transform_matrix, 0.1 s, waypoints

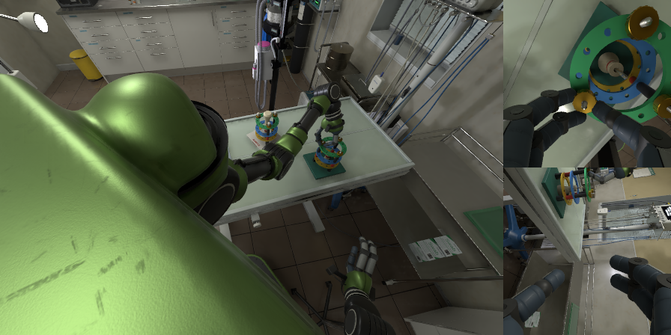R 407 -73 198, 90 40 -17, 16 6 99, 49, tips 0 -34 145, 12 33 146, -12 33 146. L 686 293 167, -1 0 -100, 10 -100 0, 10, tips 0 14 144, 12 -20 148, -12 -7 144. Base. Head 52 57. Camera 73 55 812, 34 43 -83, 79 -62 0
right matrix: -0.410 0.155 0.899 0.407 0.912 0.065 0.405 -0.073 0.004 0.986 -0.168 0.198; gripper: 0.049; thumb: 0.000 -0.034 0.145; index: 0.012 0.033 0.146; middle: -0.012 0.033 0.146
left matrix: 0.995 0.097 -0.009 0.686 0.097 -0.995 0.000 0.293 -0.009 0.000 -1.000 0.167; gripper: 0.010; thumb: 0.000 0.014 0.144; index: 0.012 -0.020 0.148; middle: -0.012 -0.007 0.144
base: 0.000 0.000 0.000
head: 0.907 0.987

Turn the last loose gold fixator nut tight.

right matrix: -0.398 0.162 0.903 0.408 0.917 0.069 0.392 -0.072 0.001 0.984 -0.177 0.197; index: 0.012 0.032 0.147; middle: -0.012 0.032 0.147
left matrix: 0.995 0.096 0.000 0.691 0.096 -0.995 0.000 0.295 0.000 0.000 -1.000 0.168; gripper: 0.015; thumb: 0.000 0.017 0.144; index: 0.012 -0.023 0.148; middle: -0.012 -0.009 0.143
head: 0.889 0.990
